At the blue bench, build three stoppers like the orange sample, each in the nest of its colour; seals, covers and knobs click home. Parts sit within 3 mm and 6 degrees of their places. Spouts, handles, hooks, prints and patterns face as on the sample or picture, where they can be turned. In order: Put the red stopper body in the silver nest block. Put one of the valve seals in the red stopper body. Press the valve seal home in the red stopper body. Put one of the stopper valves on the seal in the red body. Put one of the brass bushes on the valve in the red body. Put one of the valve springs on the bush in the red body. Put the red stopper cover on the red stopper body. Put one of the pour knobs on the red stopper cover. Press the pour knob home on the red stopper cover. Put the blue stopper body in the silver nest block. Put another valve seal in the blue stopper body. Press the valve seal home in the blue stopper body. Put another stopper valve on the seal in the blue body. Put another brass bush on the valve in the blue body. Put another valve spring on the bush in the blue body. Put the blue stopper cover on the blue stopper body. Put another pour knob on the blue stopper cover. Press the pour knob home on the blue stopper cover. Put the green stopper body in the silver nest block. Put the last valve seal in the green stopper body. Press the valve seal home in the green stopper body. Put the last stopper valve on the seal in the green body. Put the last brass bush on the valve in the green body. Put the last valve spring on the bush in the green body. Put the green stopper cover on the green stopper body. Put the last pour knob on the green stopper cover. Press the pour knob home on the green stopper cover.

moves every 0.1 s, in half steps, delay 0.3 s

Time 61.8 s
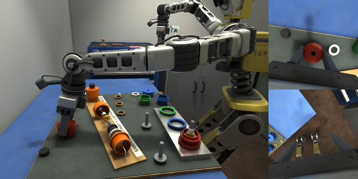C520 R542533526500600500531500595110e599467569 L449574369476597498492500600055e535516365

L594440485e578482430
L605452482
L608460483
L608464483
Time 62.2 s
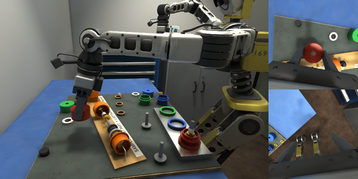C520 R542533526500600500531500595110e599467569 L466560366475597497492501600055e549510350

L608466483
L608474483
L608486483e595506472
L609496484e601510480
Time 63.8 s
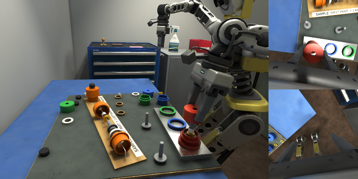C520 R542533526500600500531500595110e599467569 L541555355476597498492500600055e624515341

L500516500
L500532500
L502536499
L502534499
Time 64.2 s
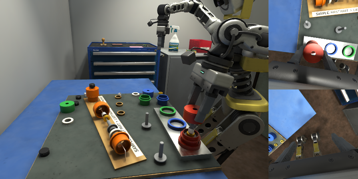C520 R542533526500600500531500595110e599467569 L541556355476597498492500600055e624515342

L500528500
L500524500
L500518500e498508501
L500514500
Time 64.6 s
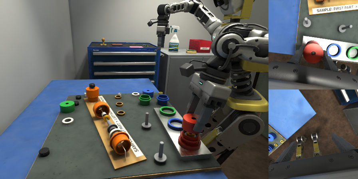C520 R542533526500600500531500595110e599467569 L541564355476597498492500600055e625515342

L500512500
L500512500
L500508500
hold
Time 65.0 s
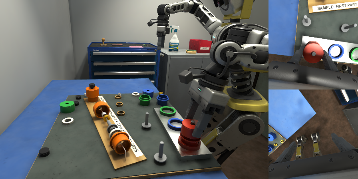C520 R542533526500600500531500595110e599467569 L541567355476597498492500600055e626516342

hold
L500508500
L500518500
L500528500
L500536500
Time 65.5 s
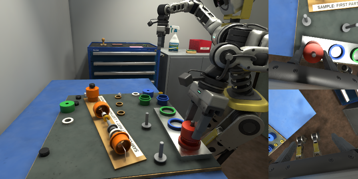C520 R542533526500600500531500595110e599467569 L541568355475597498492500600055e626516342

L503536500
hold
hold
hold
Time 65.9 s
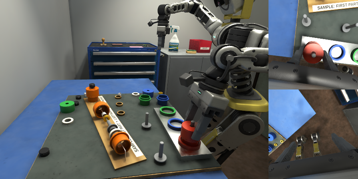C520 R542533526500600500531500595110e599467569 L541569355473596497492501600056e626516343

L502518499
L502506499503500493510
L500504500
L498500501
hold
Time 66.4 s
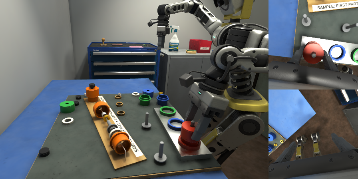C520 R542533526500600500531500595110e599467569 L541569355475597498492500600066e626516342

L502494499e501506502
L500478500
L498460501
L488450511
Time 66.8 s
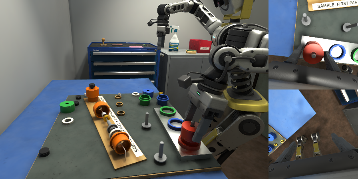C520 R542533526500600500531500595110e599467569 L541569355476597498492500600065e625516342

L477450519500500503500
L460458530e445498480
L448464541
L432470553500500503500
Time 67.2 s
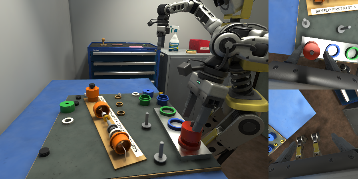C520 R542533526500600500531500595110e599467569 L539559357475597498492500600065e622515341

L422474563500500503473
L415480567500500503500
L412482569501500504500
L410486571
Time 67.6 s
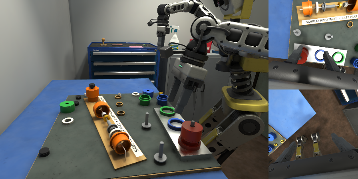C520 R542533526500600500531500595110e599467569 L525552367474597498492500600064e602512335

L410490571501500504500
L411492572501500504500
L411494572499500506500
L411498572
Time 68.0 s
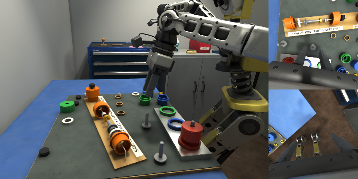C520 R542533526500600500531500595110e599467569 L506549382472596498492500600038e575509337

Re501500502 L410500571501500504500e406490554
L410502571501500504500e413488561
L412502569499500506500e420490566
L412510569499502506500
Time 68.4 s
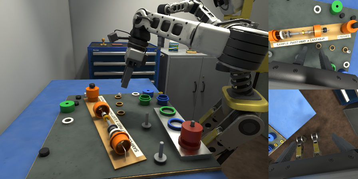C520 R542533526500600500531500595110e599467569 L487549398470595498491500600038e553508348

L409512569
L410518571501500504500
L410520571499500506500
L414528566499500506500
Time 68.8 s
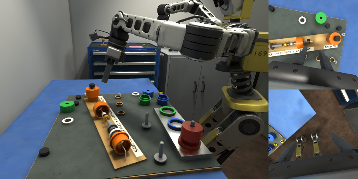C520 R542533526500600500531500595110e599467569 L468550413468595497492500600038e536507363

L419538562e462508593
L428550554501502504500
L436558548
L448566537501500504500
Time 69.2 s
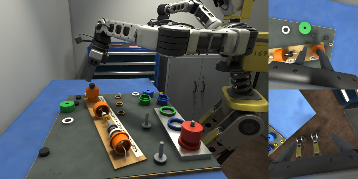C520 R542533526500600500531500595110e599467569 L450556427466594497491500600038e524509384

L456566531
L466560521
L476548515
L486528505
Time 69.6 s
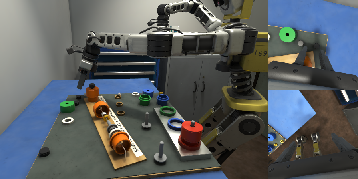C520 R542533526500600500531500595110e599467569 L438570436464593497491500600038e520515402

L494510502
hold
L499500498498500501500
hold
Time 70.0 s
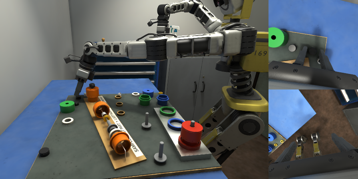C520 R542533526500600500531500595110e599467569 L435576439463593497491500600038e520518410

hold
L502512499
L502524499500500500493
L502526499
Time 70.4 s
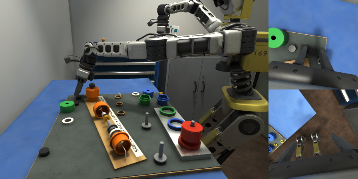C520 R542533526500600500531500595110e599467569 L435576439463593497491500600038e520518410

L500518500
hold
hold
L500500500
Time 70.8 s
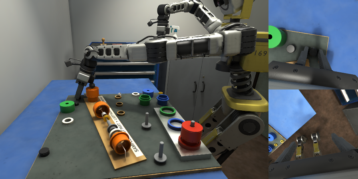C520 R542533526500600500531500595110e599467569 L435581438463593497491500600031e521521411

L500500500500500500469
hold
hold
hold
hold
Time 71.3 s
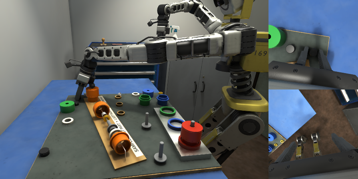C520 R542533526500600500531500595110e599467569 L435581438463593497491500600024e521521411

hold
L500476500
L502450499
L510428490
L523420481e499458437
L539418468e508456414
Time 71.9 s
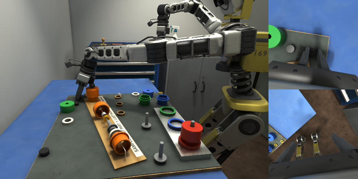C520 R542533526500600500531500595110e599467569 L435580438463593497492500600024e521520410

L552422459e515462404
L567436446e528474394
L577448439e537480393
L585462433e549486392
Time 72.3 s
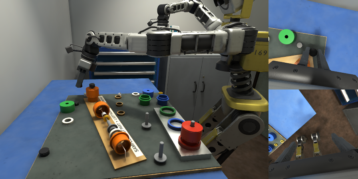C520 R542533526500600500531500595110e599467569 L441561433462593496491500600024e522510392

L587470429e553488402
L589482428
L588488431
L588494431
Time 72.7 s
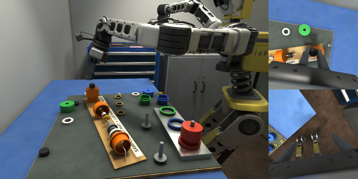C520 R542533526500600500531500595110e599467569 L458550420462592497492500600024e532507369

L587498429
L587502429
L587506429
L587510429
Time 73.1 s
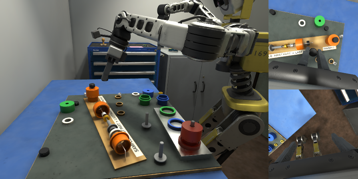C520 R542533526500600500531500595110e599467569 L477548405462593497491500600024e547508352

L587510429
L588512431
Re500498500 L588514431e625510468
L587514429e629512478
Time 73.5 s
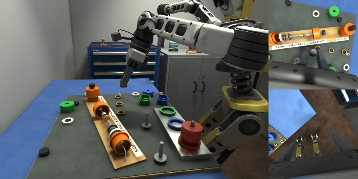C520 R542533526500600500531500595110e599467569 L493549392462593497491500600024e563509342

L587514429e632516493
L588514431e636514505
L586514432e633516519
L584516431e631516530
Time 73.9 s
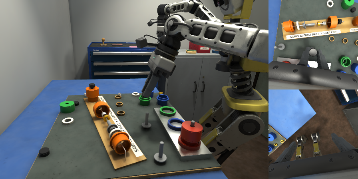C520 R542533526500600500531500595110e599467569 L512551377462593497491500600024e589511335

L577514436e615516539
L564512448500500500500
L546510465
L523506481
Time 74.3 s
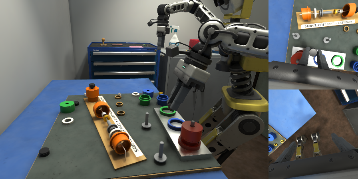C520 R542533526500600500531500595110e599467569 L533555361463593497492500600024e624515341

hold
hold
L500500500
hold
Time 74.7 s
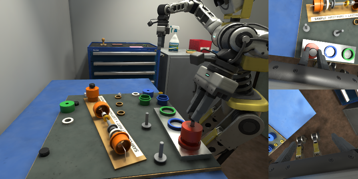C520 R542533526500600500531500595110e599466569 L541556355462593497492500600024e632516346

L500504500
L500510500
L500512500
L500512500
L500512500
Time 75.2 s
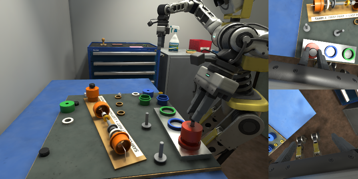C520 R542533526500600500531500595110e599466569 L541557355463593497492500600024e632516346

L500512500
hold
hold
hold
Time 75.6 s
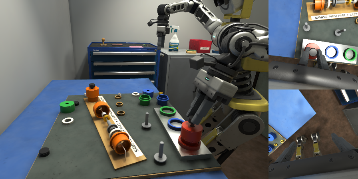C520 R542533526500600500531500595110e599466569 L541560355463593497492500600024e633516346

L502508499
L502516499e504510502
L500524497
L500530497
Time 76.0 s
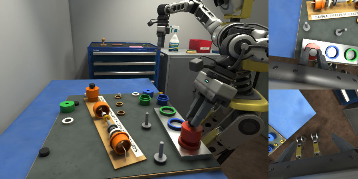C520 R542533526500600500531500595110e599466569 L541560355463593497492500600024e633516346

hold
hold
hold
L502534496
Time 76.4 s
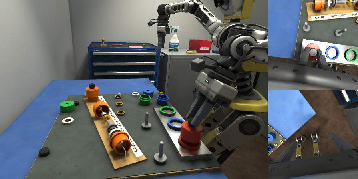C520 R542533526500600500531500595110e599467569 L541560355460592496492500600024e634517347

L502538496
hold
L502532496
hold
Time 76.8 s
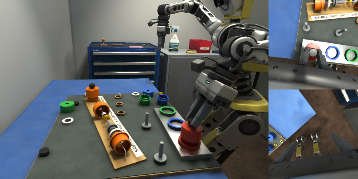C520 R542533526500600500531500595110e599467569 L541561355460592496492500600024e634518347

hold
L502516496
L502506496503500493511
L500504497501500494500
L500500500
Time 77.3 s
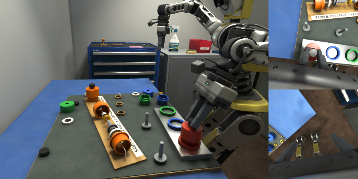C520 R542533526500600500531500595110e599467569 L541562355460592497492500600024e634517347

hold
hold
hold
L498492501500500486500
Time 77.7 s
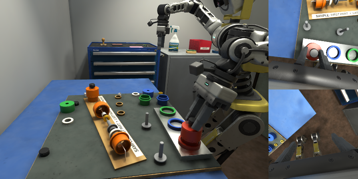C520 R542533526500600500531500595110e599467569 L541562354463593497492500600035e633517346

L500484503502500472500
L501482502503500466500e433474467
L503484500503500466500e432480472
L503488500503500466500e433480474
L503494500501500467500
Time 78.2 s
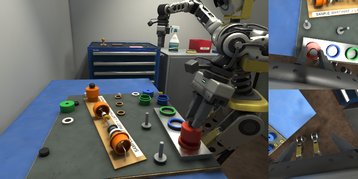C520 R542533526500600500531500595110e599467569 L541560354475597498492500600035e624512341

L503496500501500480500
L500496500500500493500
hold
L500500500
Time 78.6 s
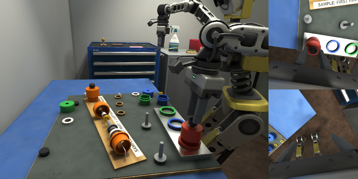C520 R542533526500600500531500595110e599467569 L542557355499600500492500600035e612509337

L500500500500500500465
hold
hold
hold
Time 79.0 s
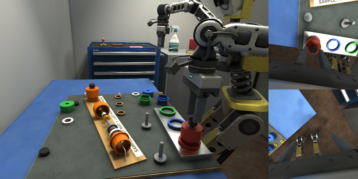C520 R542533526500600500531500595110e599467569 L542557355500600500492500600035e611508337

L500504500
L502514499
L502526499
L502530499
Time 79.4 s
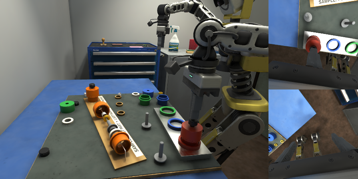C520 R542533526500600500531500595110e599467569 L542557355500600500492500600000e611508337

L503538498
L502540496
hold
hold
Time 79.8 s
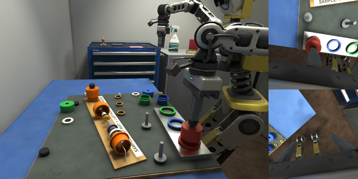C520 R542533526500600500531500595110e599467569 L542559355499600499492501600000e612508337

hold
L503526498
L503512498
L503500498e500504500
L503488500e497506500
L498480518500498500500
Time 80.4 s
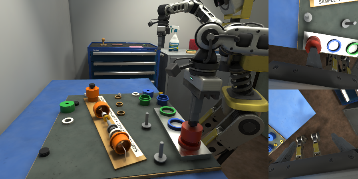C520 R542533526500600500531500595110e599467569 L542559355499600500492500600000e612508337

L496482542500496500500
L493492566500494500500
L491500587500490500540
L490508600500490500540
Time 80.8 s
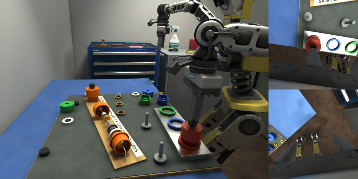C520 R542533526500600500531500595110e599467569 L542556357500600500491500600000e610509337

L489514603500490500540e419506493
L491520605500490500529
L489524606502488499500
L489528606503488500500
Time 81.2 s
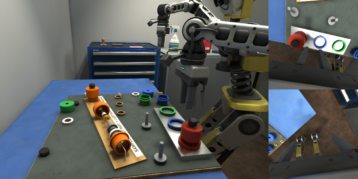C520 R542533526500600500531500595110e599467569 L540556376500600499484501599054e597508335

L489530606501490502500
L491530605500490500500
L491530605502488499500
L490528600503488500500
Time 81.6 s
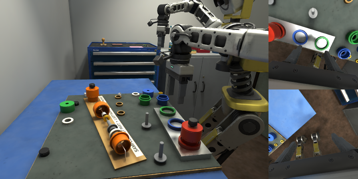C520 R542533526500600500531500595110e599467569 L538561396500600500477500597069e579509337

L491526595501490502500
L491522577501492502500
L495518555
L498510528
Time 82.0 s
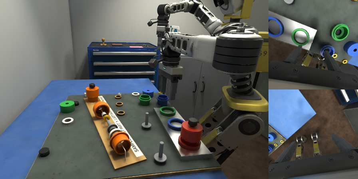C520 R542533526500600500531500595110e599467569 L536567418500600500470500595069e553512348

Le493496507
hold
L499498498500498500500
L500500500
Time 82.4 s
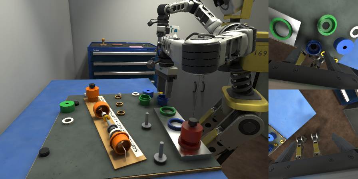C520 R542533526500600500531500595110e599467569 L534571430500600500467500594069e540515358

L500500500500500500500
L500502500
L500514500
L500526500
